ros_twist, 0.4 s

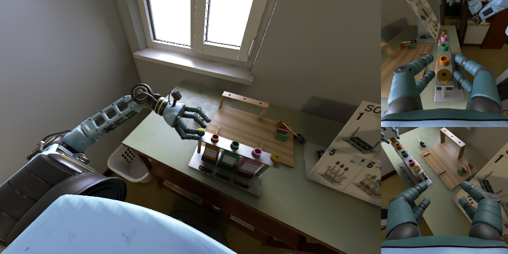R 398 -304 252, 46 62 -64, 80 -59 0, 60, tips 19 -38 131, 19 38 131, -19 38 131, -19 -38 131. L 381 120 173, 4 -95 -30, -100 -4 -1, 38, tips 19 27 132, 19 -27 131, -19 -27 131, -19 27 131. Base. Camera 121 34 508, 57 28 -77, 44 -90 0

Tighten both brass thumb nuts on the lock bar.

right_twist: {linear: {x: -0.003, y: 0.042, z: -0.011}, angular: {x: -0.19, y: 0.09, z: 0.35}}
right_gripper: {position: 0.035}
right_thumb: {thumb_x: 0.000, thumb_y: 0.034, thumb_z: 0.000}
right_index: {index_x: 0.000, index_y: -0.034, index_z: 0.000}
right_middle: {middle_x: 0.000, middle_y: -0.034, middle_z: 0.000}
right_ring: {ring_x: 0.000, ring_y: 0.034, ring_z: 0.000}
left_twist: {linear: {x: -0.002, y: 0.042, z: 0.042}, angular: {x: 0.01, y: 0.01, z: 0.05}}
left_gripper: {position: 0.037}
left_thumb: {thumb_x: 0.000, thumb_y: 0.000, thumb_z: 0.000}
left_index: {index_x: 0.000, index_y: 0.003, index_z: 0.000}
left_middle: {middle_x: 0.000, middle_y: 0.003, middle_z: 0.000}
left_ring: {ring_x: 0.000, ring_y: -0.003, ring_z: 0.000}
cmd_vel: {linear: {x: 0.000, y: 0.000}, angular: {z: 0.000}}
